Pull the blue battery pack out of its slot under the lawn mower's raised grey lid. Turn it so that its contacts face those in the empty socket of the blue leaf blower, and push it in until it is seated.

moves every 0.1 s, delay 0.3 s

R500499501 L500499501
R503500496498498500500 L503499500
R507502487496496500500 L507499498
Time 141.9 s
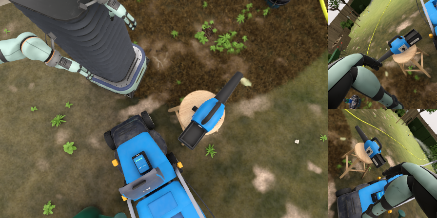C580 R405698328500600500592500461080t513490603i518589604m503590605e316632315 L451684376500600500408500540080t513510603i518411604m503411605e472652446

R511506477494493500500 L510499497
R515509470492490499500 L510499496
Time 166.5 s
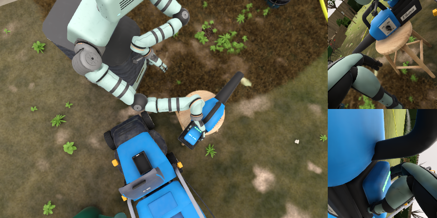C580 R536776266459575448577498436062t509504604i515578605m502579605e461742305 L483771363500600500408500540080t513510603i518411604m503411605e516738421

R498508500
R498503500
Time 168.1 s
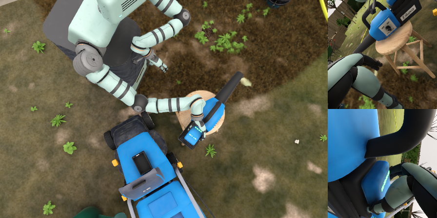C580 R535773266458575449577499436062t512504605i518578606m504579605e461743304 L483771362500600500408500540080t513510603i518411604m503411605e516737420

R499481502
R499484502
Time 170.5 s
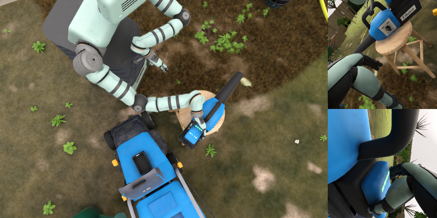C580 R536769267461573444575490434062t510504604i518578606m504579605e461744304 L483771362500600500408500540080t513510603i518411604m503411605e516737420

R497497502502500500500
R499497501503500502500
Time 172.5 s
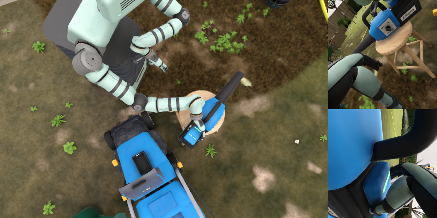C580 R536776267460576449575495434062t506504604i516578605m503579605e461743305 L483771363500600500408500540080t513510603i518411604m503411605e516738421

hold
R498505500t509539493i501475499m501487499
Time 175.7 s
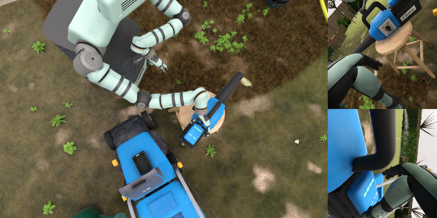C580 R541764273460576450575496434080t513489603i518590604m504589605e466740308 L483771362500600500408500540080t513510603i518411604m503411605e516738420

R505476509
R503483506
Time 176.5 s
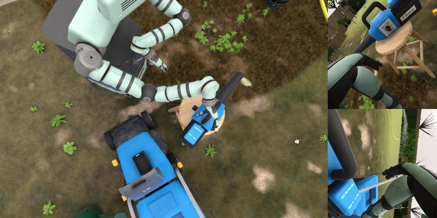C580 R546747279459576450575496434080t512490603i518590604m504589605e474731313 L483772362500600500408500540080t513510603i518411604m503411605e516738420

hold
hold
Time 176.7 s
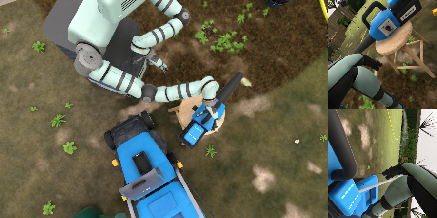C580 R546747279459576449575496434080t512490603i518590604m504589605e474731313 L483771362500600500408500540080t513510603i518411604m503411605e516738420

hold
hold
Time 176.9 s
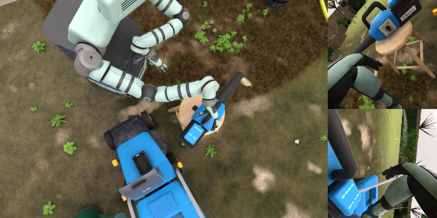C580 R546747279459576449575496434080t512490603i518590604m504589605e474731313 L483771362500600500408500540080t513510603i518411604m503411605e516738420

hold
hold
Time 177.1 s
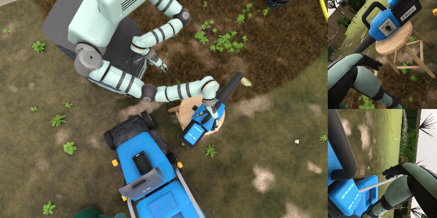C580 R546747279459576449575496434080t512490603i518590604m504589605e474731313 L483771362500600500408500540080t513510603i518411604m503411605e516738420

hold
hold
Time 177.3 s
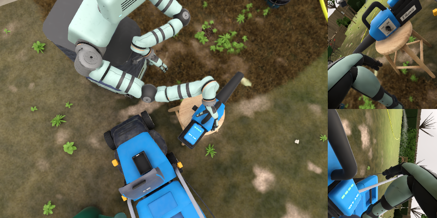C580 R546747279459576449575496434080t512490603i518590604m504589605e474731313 L483771362500600500408500540080t513510603i518411604m503411605e516738420

hold
hold
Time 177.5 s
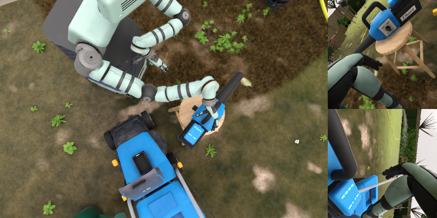C580 R546747279459576449575496434080t512490603i518590604m504589605e474731313 L483771362500600500408500540080t513510603i518411604m503411605e516738420

hold
hold
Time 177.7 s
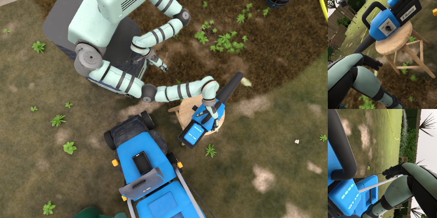C580 R546747279459576449575496434080t512490603i518590604m504589605e474731313 L483771362500600500408500540080t513510603i518411604m503411605e516738420

done
